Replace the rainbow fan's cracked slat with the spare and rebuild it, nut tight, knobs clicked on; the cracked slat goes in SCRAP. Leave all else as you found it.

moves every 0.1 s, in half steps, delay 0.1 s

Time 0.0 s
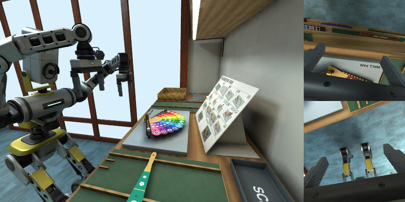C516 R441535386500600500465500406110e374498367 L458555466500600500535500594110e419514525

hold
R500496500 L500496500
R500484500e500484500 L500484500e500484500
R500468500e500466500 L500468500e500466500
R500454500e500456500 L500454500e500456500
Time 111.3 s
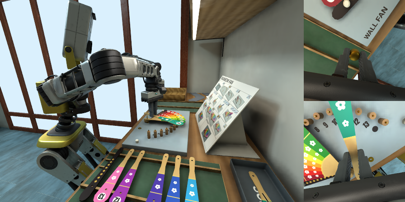C516 R501573418500600499438499422015e474509352 L507571493500600500400500498019e450500535

R504504569500464500500
R504510561501468498500
R502520541501480498500
R502530523500490500500
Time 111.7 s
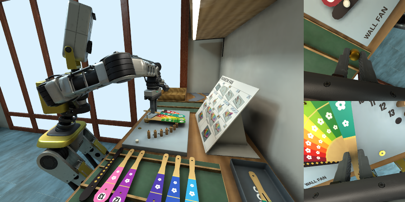C516 R502575431500600499456500410015e478511363 L507571493500600500400500498019e450500535

R501528508
R500520503
R500510500
hold
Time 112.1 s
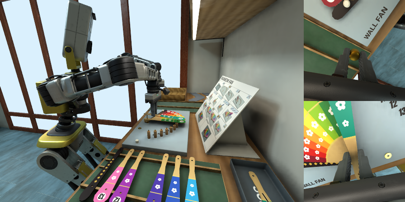C516 R502580432500600499458499409015e479513365 L507571493500600500400500498019e450500535

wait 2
R500500500
R500502500
R500506500
R500510500
R500512500
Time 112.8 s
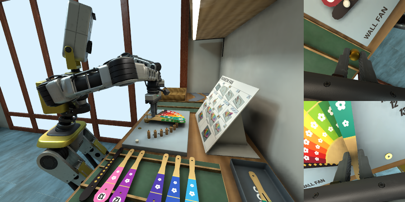C516 R502580432500600499458499409015e479514365 L507571493500600500400500498019e450500535

R500512500
R500512500
R500512500
R500512500
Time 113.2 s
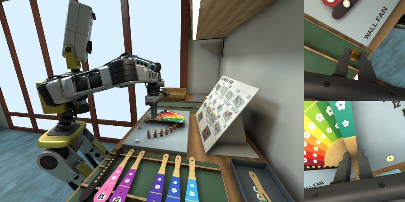C516 R502583432500600499458499409015e480515365 L507571493500600500400500498019e450500535

R500510500
R500510500
R500512500
R500510500
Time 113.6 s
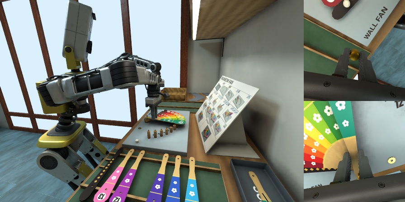C516 R502585432500600499458499409015e480516365 L507571493500600500400500498019e450500535

hold
hold
hold
R500500500503500500510
R500500500503500500509
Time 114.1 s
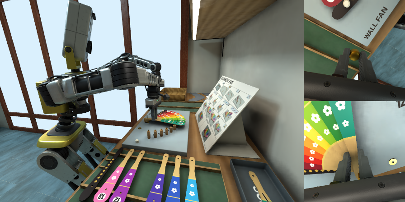C516 R502586432500600499458500409015e480517365 L507571493500600500400500498019e450500535

R500500500500500500500
hold
R500488500
R498466499e494476498
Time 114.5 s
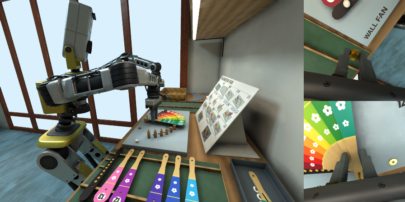C516 R502586432500600500458500409024e480517365 L507571493500600500400500498019e450500535

R502452488500506500500
R510450469500514500500
R518462447500524500500
R524482428500532500500
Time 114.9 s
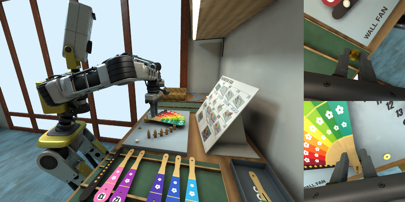C516 R504577427500600500452500412024e477511359 L507571493500600500400500498019e450500535

R526496417500536500500
R528500414500538500500
R528500414500538500500
R528502414499538502500e475498452
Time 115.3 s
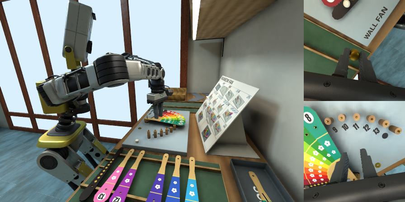C516 R509575410500600500430501428024e472512347 L507571493500600500400500498019e450500535

R528500414499538502500
R529500417500538500500
R527502415500538500500
R528502414500538500500
